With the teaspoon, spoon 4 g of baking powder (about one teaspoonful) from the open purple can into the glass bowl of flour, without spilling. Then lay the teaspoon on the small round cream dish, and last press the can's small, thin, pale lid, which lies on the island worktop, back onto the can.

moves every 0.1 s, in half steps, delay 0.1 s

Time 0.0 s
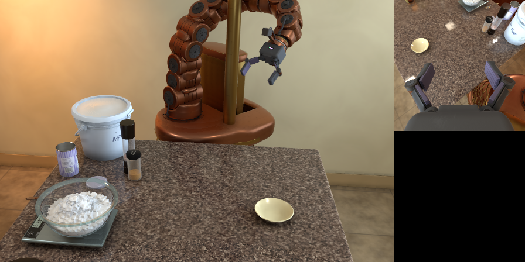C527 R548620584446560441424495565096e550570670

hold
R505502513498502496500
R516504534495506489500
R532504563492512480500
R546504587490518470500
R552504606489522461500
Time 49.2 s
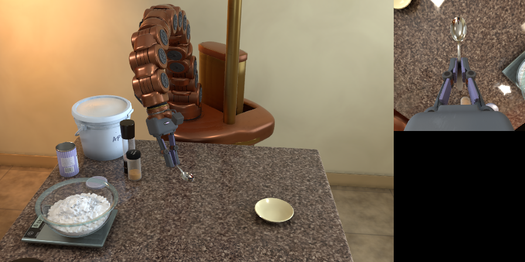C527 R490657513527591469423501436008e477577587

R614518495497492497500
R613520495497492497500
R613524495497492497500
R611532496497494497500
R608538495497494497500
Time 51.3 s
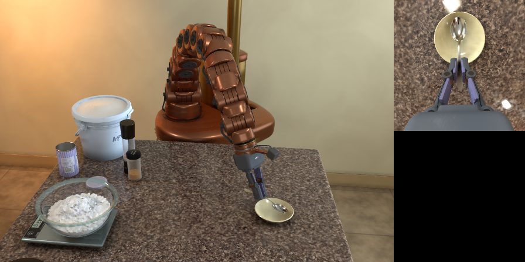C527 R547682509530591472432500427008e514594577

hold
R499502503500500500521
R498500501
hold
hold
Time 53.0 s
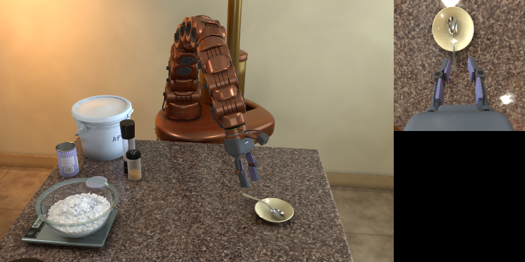C527 R534668513528592473430501429039e504583583

R392466509508510503500
R390468510509510505506
R390472510509512505500
R390478510509512505507
R387482509509512505500
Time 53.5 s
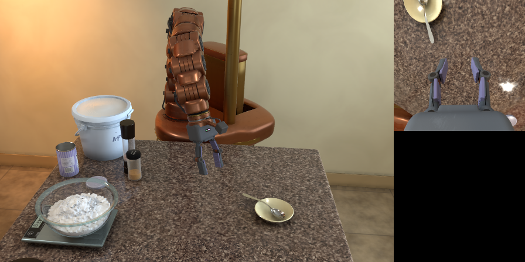C527 R505660515523595477423503437049e488577585

R386482507507512506507
R386484507507512506500
R389484508509512505506
R388484506509512505500
R387484509507512506506
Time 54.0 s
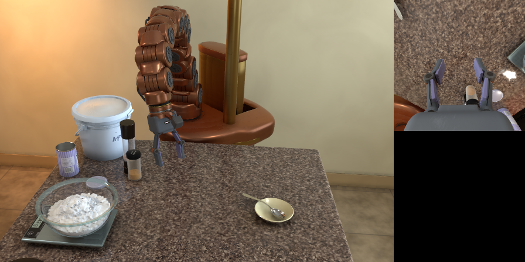C527 R476656517516597481416504445063e471576585

R389484508507512506500
R392484509507512506506
R395492517507512506500
R398498524507512506505
R406506534507512506500
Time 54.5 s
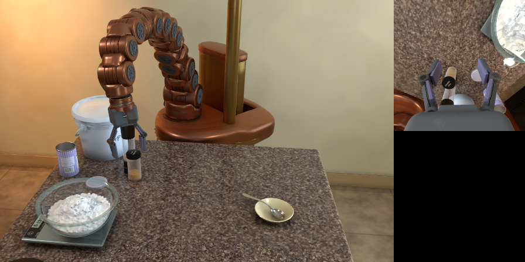C527 R447653521510598485411503455073e456577586

R414514543507512506504
R425522550504510505500
R432530551504510505500
R448540543504508505500
R463550532
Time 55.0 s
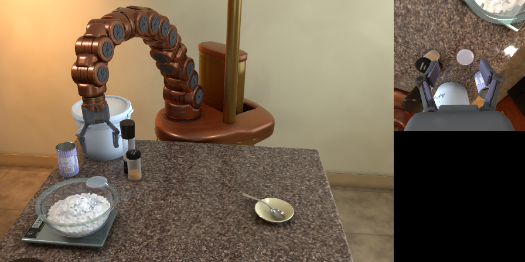C527 R427658533505599489407501464079e446577591

R479558522501502502500
R489562515
R495550509
R498532505
R499516503
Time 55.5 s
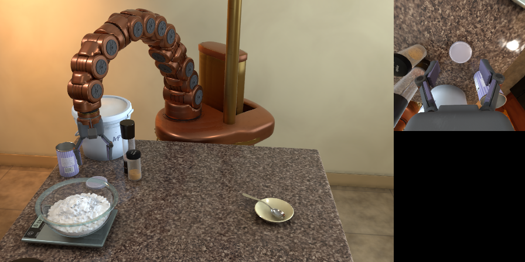C527 R422672537504599490406500465079e443582591

hold
R501500502
hold
R500502500
R500510500
R500520500
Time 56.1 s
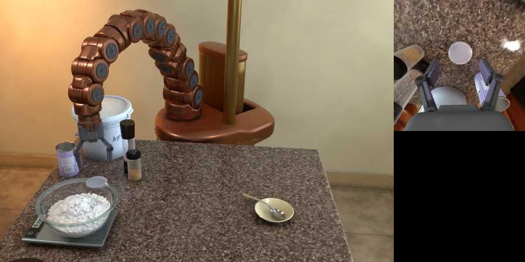C527 R422674537504599490406500465079e443583591

R500534500
R499546498
R497550499e487528490
R498546501e488526492
R501536502e493520492
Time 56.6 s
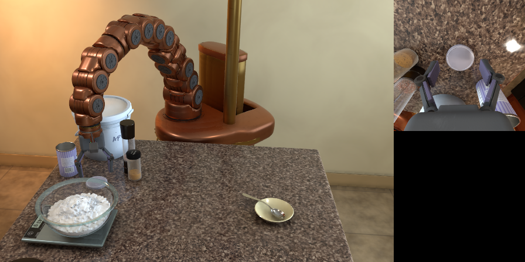C527 R422684537504599490406500465079e441589588

R500526500
R500516500
R498510501
hold
hold
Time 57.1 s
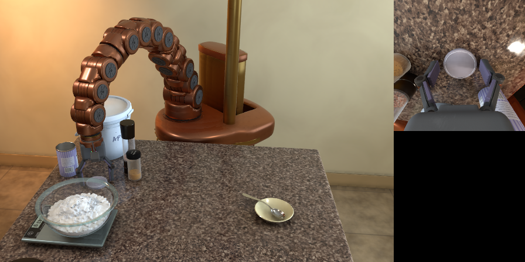C527 R422690537504599490406500465079e440592587

R501500502500500500488
hold
hold
R500498500
hold
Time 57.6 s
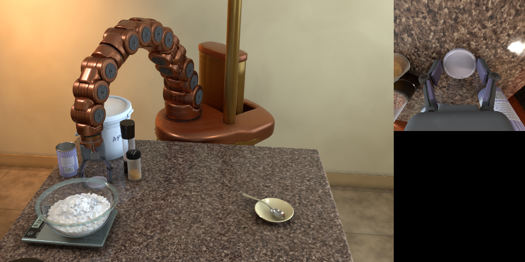C527 R422690537504599490406500465067e440591587

R500500500500500500497
hold
R500500500500500500496
R500500500500500500509
R500498500
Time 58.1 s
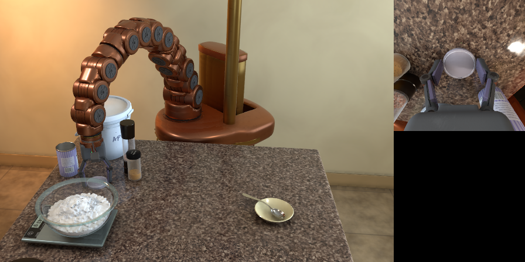C527 R422690537504599490406500465067e441591587

R500486500
R498470501500502500500
R494444502500510500500
R491422506502518499500
R483406511502528499500
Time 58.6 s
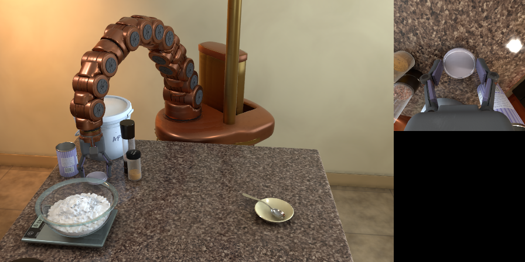C527 R421681538503599489405500470067e442585590

R470402516502534499500
R454406525502538499500
R443418534502538499500
R429440542500538500500
R417464546501538502500
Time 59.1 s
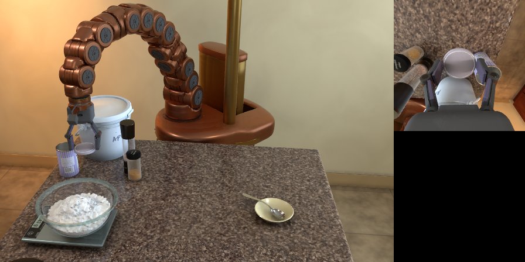C527 R411658544500599489400500501067e439574600

R424498546503534501500
R441520537500528500500
R467520520500516500500
hold
hold
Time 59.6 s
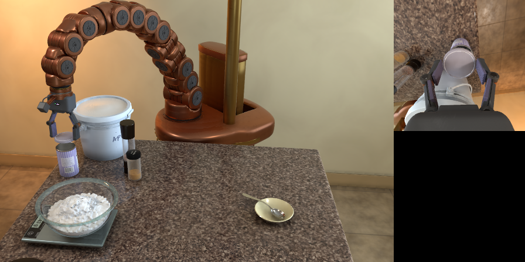C527 R396658553498599490403501525067e431575604

hold
R500512500
R500524500
R500532500
R499532498
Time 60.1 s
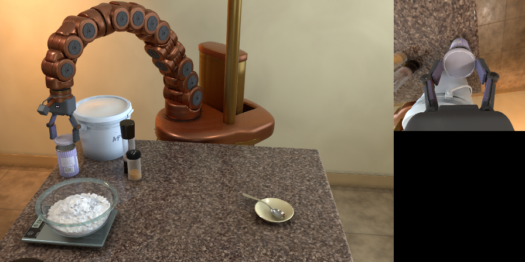C527 R396662553498600490403500524067e431577603

R499524498
R500514500
hold
R500500500500500500511
hold
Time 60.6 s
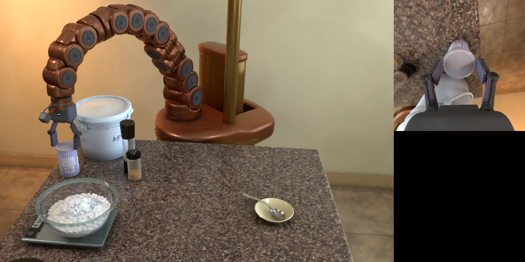C527 R396666553498599490403500524067e430579602

hold
hold
hold
hold
R501488502
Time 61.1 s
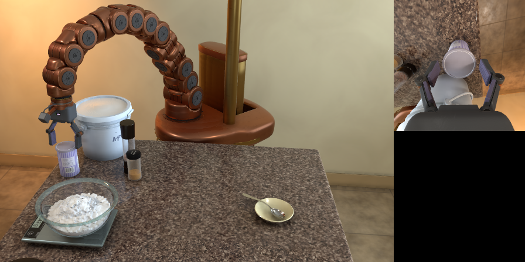C527 R396666553498599490403500524078e430579602

R500478500500500500460
R498474494500500500460
R496480491
R497492493500500500506
R498504496
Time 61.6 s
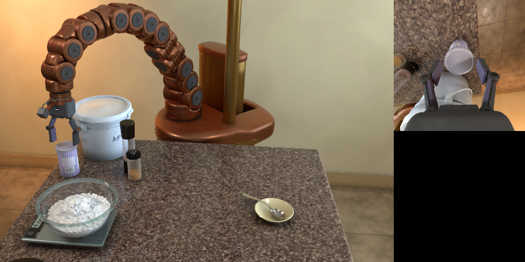C527 R396661552498599490403500524060e431577602

R499512498
R500512500500500500466
R500514500
R500514500
R500514500
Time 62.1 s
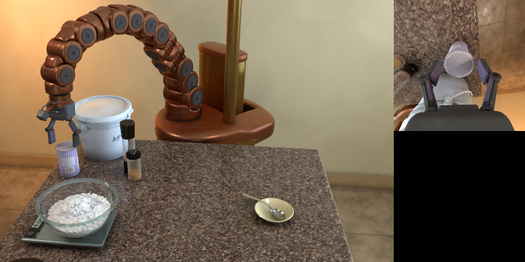C527 R396664551498599490403500524065e430579601

R500514500
R502518499
R502518499500500500500
R499502498
hold
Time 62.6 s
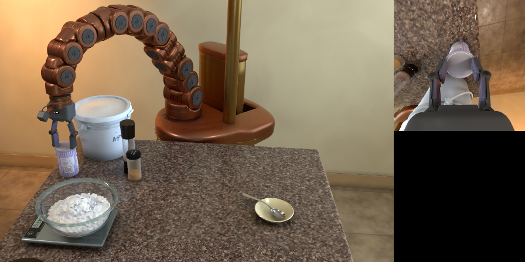C527 R396664551498599490403500524039e431579601

hold
hold
R496508502500500500497
hold
R498504501500500500496
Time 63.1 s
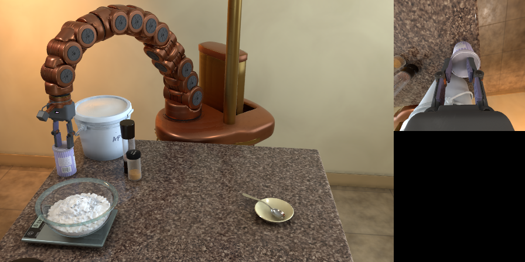C527 R396664551498599490403501524028e430579601

hold
R501502502501500502521
R501496502
R502486504501500502540
R502484504498500501540
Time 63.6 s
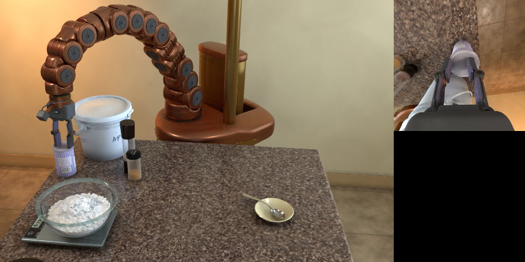C527 R396663551497599490403499525040e431578602

R502492504500500500539
R500500504500500500500
R500502504
R500502504
R502502504
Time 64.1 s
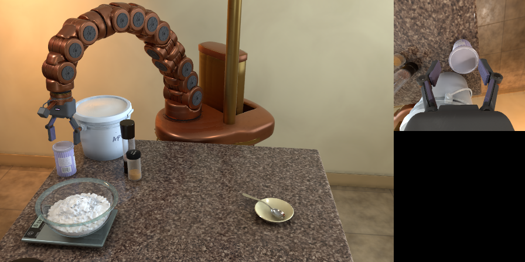C527 R396662552497599490403499524079e431577603

R502504504
R502508504
R501516502
R501520502
R500520500
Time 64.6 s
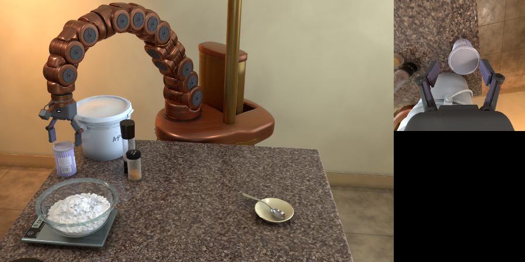C527 R396665553497599490403499524079e431578603

R500516500
hold
R500506500
R500506500499500498486
hold
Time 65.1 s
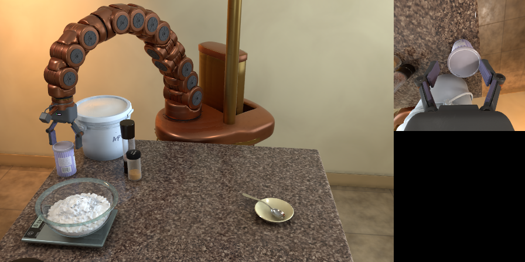C527 R396666553496599490403499524079e431579602

hold
hold
hold
hold
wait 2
R504510498
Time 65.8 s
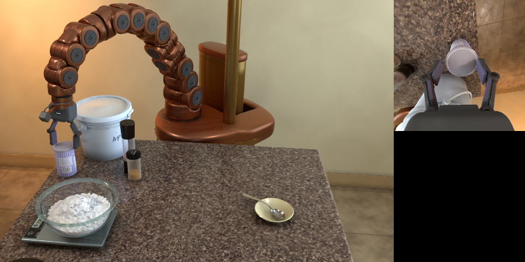C527 R396665553495599490403497524068e432578602

R504506498
R506502498
R504498498
R502496499
R500496500499500498500
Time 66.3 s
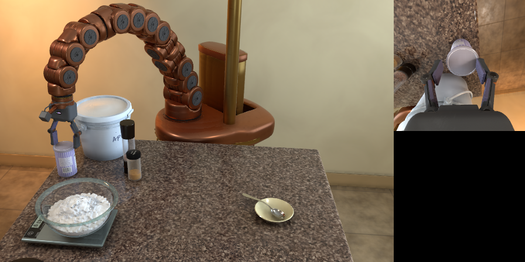C527 R396665553496599490403499524066e432578602

hold
hold
hold
R498496501500500500515
R496494502
R494494500
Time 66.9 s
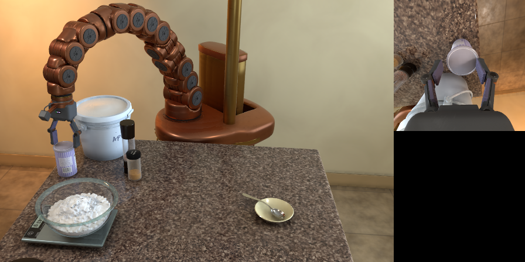C527 R396664553497599490403499524070e431578603

R491498499
R494502500
R498506501
R500510500
R500512500
